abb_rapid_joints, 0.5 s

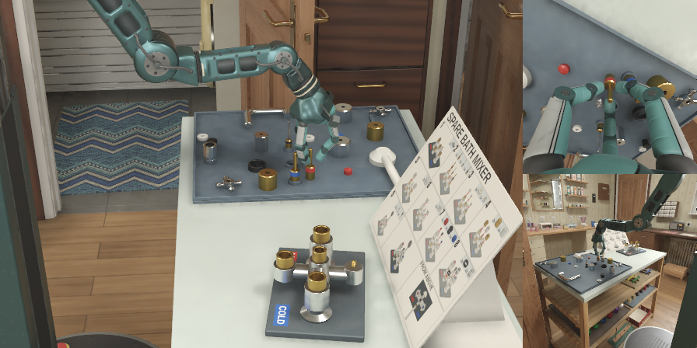R joints -9 23 69 -11 -54 -163, 574 59 70, -1 0 -100, -100 8 1, 21, tips 0 -19 152, 16 9 152, -16 10 153. Torso joints 811. Base. Camera 382 -1628 956, 4 87 -48, 100 -5 -1
MoveAbsJ [-8.8,23.3,69.0,-10.8,-54.0,-163.3], vmax, fine, tool0;
g_MoveTo 21.3;
Set_thumb [0.0,-19.1,152.5];
Set_index [16.2,9.3,152.4];
Set_middle [-16.5,9.5,152.6];
Set_torso [811.0];
Set_base [0.0,0.0,0.0];

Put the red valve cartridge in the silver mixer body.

MoveAbsJ [-8.8,23.5,66.4,-11.1,-51.5,-162.8], vmax, fine, tool0;
g_MoveTo 17.6;
Set_thumb [0.0,-16.1,152.5];
Set_index [14.2,8.3,152.4];
Set_middle [-13.5,7.5,152.6];
